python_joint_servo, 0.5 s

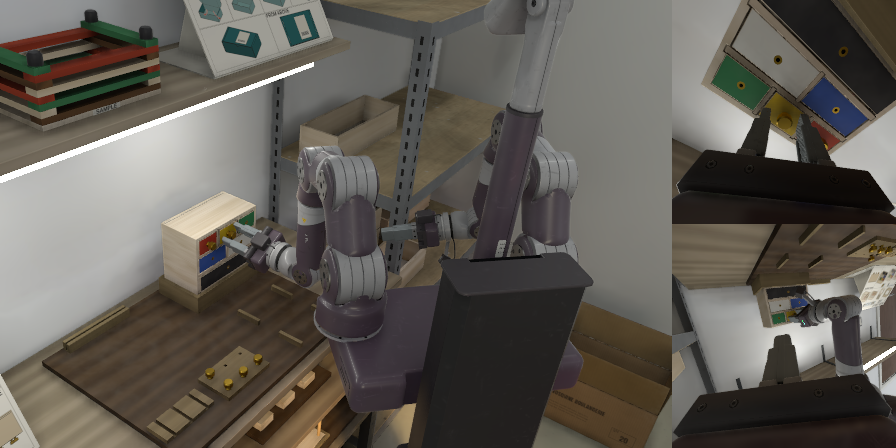R joints 4 25 45 102 -80 -74 9, 421 0 211, 26 93 -26, -96 28 1, 0. L joints 4 27 68 85 39 -90 28, 488 361 188, 73 68 0, -60 64 -47, 36. Torso joints 763. Base. Camera -866 490 1042, 83 -23 -51, -22 -97 8
right.servo_j([0.062, 0.437, 0.786, 1.776, -1.396, -1.285, 0.158])
right.gripper.move(0.000)
left.servo_j([0.074, 0.477, 1.181, 1.477, 0.680, -1.567, 0.490])
left.gripper.move(0.036)
torso.move(0.763)
base.move(0.000, 0.000, 0.000)

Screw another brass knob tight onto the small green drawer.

left.servo_j([0.059, 0.399, 1.312, 1.384, 0.697, -1.537, 1.491])
